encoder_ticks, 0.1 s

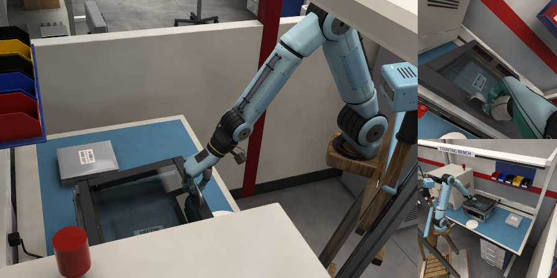R joints -47 25 -3 123 -12 -6 13, 579 346 1127, 0 1 -100, 71 70 1, 0, tips 14 44 123, 18 52 126, 4 51 123, -12 47 121, -28 61 109. Torso joints 803. Camera 185 1244 2016, 31 -75 -58, -91 -41 5
1515,2329,2018,3453,1909,1982,2192,0,14,44,123,18,52,126,4,51,123,-12,47,121,-28,61,109,803

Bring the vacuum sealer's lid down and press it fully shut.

1506,2352,2006,3459,1914,1953,2189,0,14,44,123,17,52,126,4,51,123,-12,47,121,-28,62,109,803
